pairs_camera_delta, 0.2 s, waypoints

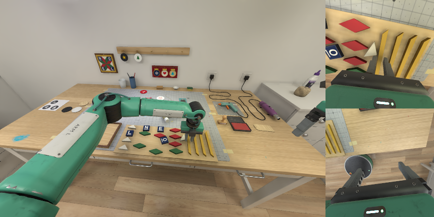R 535 85 380, 1 79 61, 100 2 -3, 110. L 152 177 629, 0 79 61, 100 6 -8, 21. Base. Camera 563, 0 -79 -61

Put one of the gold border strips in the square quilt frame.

R: position x=+0 y=+0 z=+0 | L: position x=+0 y=+0 z=-4 | base forward=+0 left=+0 turn_left=+0.0
